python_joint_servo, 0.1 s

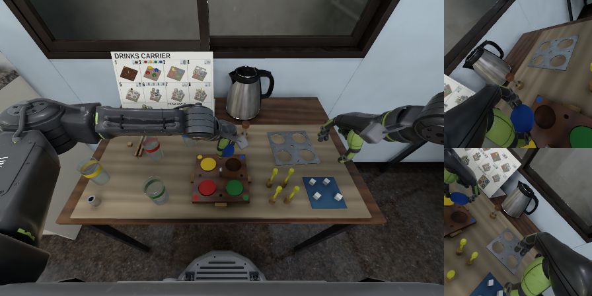R joints 76 87 -69 133 74 -64 35, 391 -299 217, 1 0 -100, 97 25 1, 60, tips 15 9 124, 24 84 125, 6 84 125, -10 41 66, -22 39 59. L joints 84 26 -96 109 49 -64 64, 466 -16 119, 0 0 -100, -87 50 0, 51, tips 16 -14 125, 23 -80 125, 6 -80 125, -10 -43 56, -22 -42 51. Torso joints 384. Base. Head 0 52. Camera 98 -2 586, 62 0 -78, 0 -100 0
right.servo_j([1.327, 1.521, -1.198, 2.328, 1.286, -1.122, 0.617])
right.gripper.move(0.060)
right.move_thumb(0.015, 0.009, 0.124)
right.move_index(0.024, 0.084, 0.125)
right.move_middle(0.006, 0.084, 0.125)
right.move_ring(-0.010, 0.041, 0.066)
right.move_little(-0.022, 0.039, 0.059)
left.servo_j([1.464, 0.447, -1.670, 1.907, 0.857, -1.124, 1.109])
left.gripper.move(0.051)
left.move_thumb(0.016, -0.014, 0.125)
left.move_index(0.023, -0.080, 0.125)
left.move_middle(0.006, -0.080, 0.125)
left.move_ring(-0.010, -0.043, 0.056)
left.move_little(-0.022, -0.042, 0.051)
torso.move(0.384)
base.move(0.000, 0.000, 0.000)
head.move(-0.001, 0.900)

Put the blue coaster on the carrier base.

right.servo_j([1.328, 1.519, -1.197, 2.330, 1.287, -1.125, 0.619])
left.servo_j([1.419, 0.373, -1.682, 1.876, 0.790, -1.142, 1.162])
left.gripper.move(0.036)
left.move_thumb(0.016, -0.023, 0.124)
left.move_index(0.023, -0.076, 0.125)
left.move_middle(0.006, -0.076, 0.124)
left.move_little(-0.021, -0.041, 0.051)
